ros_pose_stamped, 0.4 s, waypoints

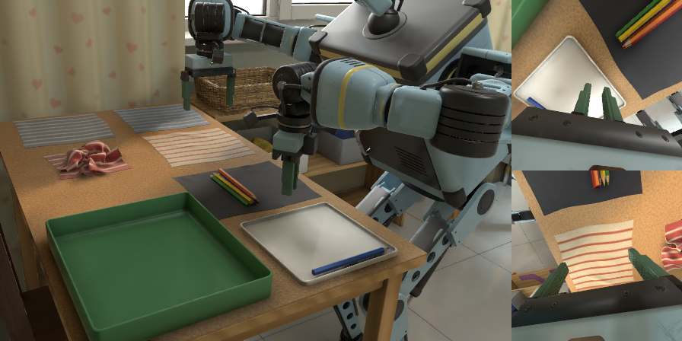R 451 -270 144, 1 0 -100, 100 0 1, 110. L 469 119 80, 0 0 -100, -79 -61 0, 21. Base. Camera 1028 847 506, -50 -77 -40, -85 53 5
right_pose: {position: {x: 0.4507, y: -0.2700, z: 0.1439}, orientation: {x: 0.708, y: 0.706, z: 0.004, w: 0.000}}
right_gripper: {position: 0.1100}
left_pose: {position: {x: 0.4688, y: 0.1186, z: 0.0796}, orientation: {x: -0.896, y: 0.443, z: 0.003, w: 0.000}}
left_gripper: {position: 0.0215}
base: {forward: 0.0000, left: 0.0000, turn_left: 0.000}

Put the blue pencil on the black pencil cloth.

right_pose: {position: {x: 0.4509, y: -0.2699, z: 0.1439}, orientation: {x: 0.708, y: 0.706, z: 0.004, w: 0.001}}
left_pose: {position: {x: 0.4610, y: 0.2073, z: 0.0755}, orientation: {x: -0.969, y: 0.245, z: 0.002, w: 0.001}}
